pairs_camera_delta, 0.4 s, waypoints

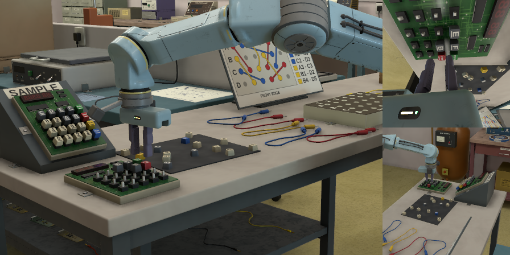R -109 42 1286, 2 98 22, -78 -12 62, 24. Camera 1259, -2 -97 -23

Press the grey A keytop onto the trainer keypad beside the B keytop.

position x=+34 y=-10 z=+49 rotation rx=-0.4 ry=-40.9 rz=-9.2
